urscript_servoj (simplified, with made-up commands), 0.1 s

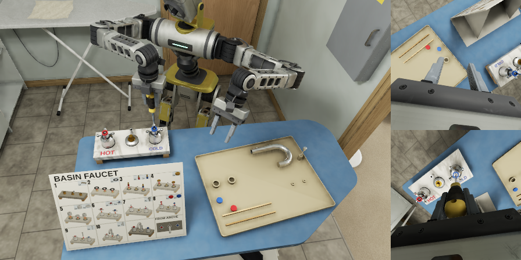R joints 111 6 -88 73 -71 100 -120, 445 26 292, 0 0 -100, -16 99 0, 31. L joints 106 67 -82 102 -90 84 22, 498 319 296, 46 -11 -88, -24 -97 0, 50. Torso joints 431. Base. Camera 1108 427 1040, -61 -20 -76, -36 93 5
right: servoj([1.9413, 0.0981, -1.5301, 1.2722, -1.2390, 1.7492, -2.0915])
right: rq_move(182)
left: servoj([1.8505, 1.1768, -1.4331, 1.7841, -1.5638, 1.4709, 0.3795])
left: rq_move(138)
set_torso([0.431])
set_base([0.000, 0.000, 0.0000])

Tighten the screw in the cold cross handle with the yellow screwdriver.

right: servoj([1.9178, 0.1002, -1.5049, 1.2809, -1.2665, 1.7612, -2.3522])
right: rq_move(205)
set_base([0.000, 0.000, -0.0004])
